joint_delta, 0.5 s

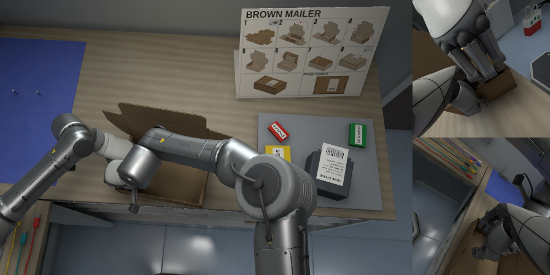R joints 90 19 -112 75 -71 28 162, 549 103 949, 1 -22 -98, 16 96 -21, 46, tips 13 18 134, 25 82 135, 7 78 134, -12 84 132. L joints 39 32 -39 83 80 -74 -58, 623 139 891, -1 0 -100, 7 100 0, 3, tips 17 -42 132, 24 -60 134, 6 -62 135, -10 -63 130. Torso joints 872. Base. Camera 378 -117 1882, 33 2 -94, 6 -100 0

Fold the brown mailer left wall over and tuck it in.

R516490500494512531505513t500500500i501507500m500518504r500500500 L498499499500499502501497t494466482i497519491m499509495r499506498 T499 B500500500
